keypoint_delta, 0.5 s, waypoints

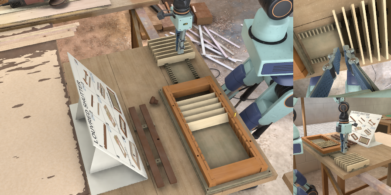R 118 971 1203, 1 100 -2, -29 2 96, 12. Camera 1056, -2 73 69, 100 2 0

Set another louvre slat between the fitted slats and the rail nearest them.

R500525502499501504498500504
